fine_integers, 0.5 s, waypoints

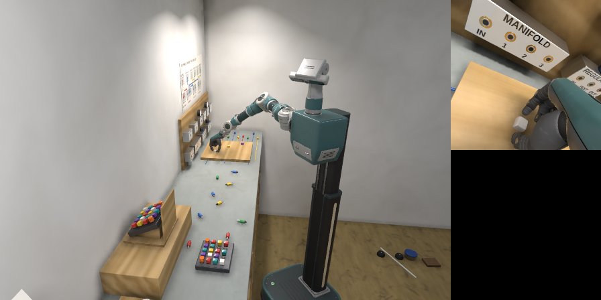R 221 -789 37, 2 -2 -100, 65 -76 2, 17, tips 15 24 125, 15 69 125, 7 43 74, -10 40 66, -21 39 60. Base. Camera 956 1060 866, -37 -84 -39, -91 40 0
22095,-78921,3693,29227,10883,129,1688,1523,2418,12491,1497,6887,12525,655,4323,7396,-950,4008,6590,-2087,3946,5976,0,0,0

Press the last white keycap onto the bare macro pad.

22088,-78939,3696,29220,10879,129,393,1529,3320,12427,1608,5995,12536,650,4320,7402,-955,4008,6531,-2067,3947,5989,2,6,0
